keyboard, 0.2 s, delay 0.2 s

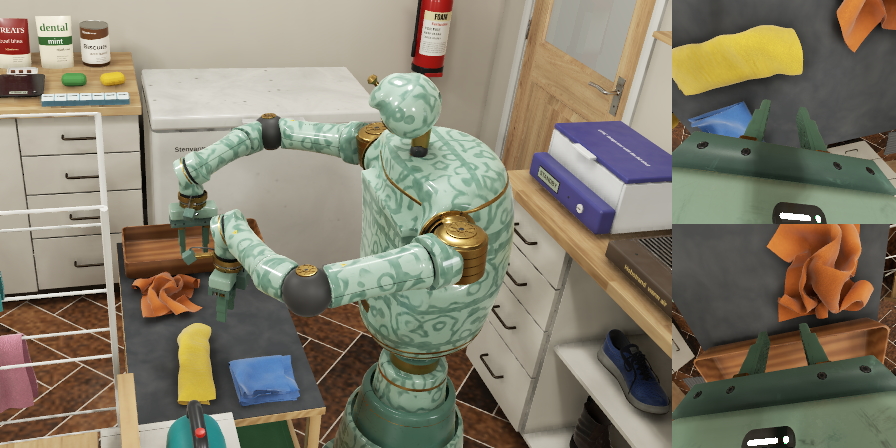R -263 1037 1618, 3 100 -9, -96 0 -29, 43. L -157 1039 1383, -4 100 2, 23 -1 97, 37. Base. Camera 1132, 4 50 87, 100 -8 0

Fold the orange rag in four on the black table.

L> a19 f2 w28 e4 j1
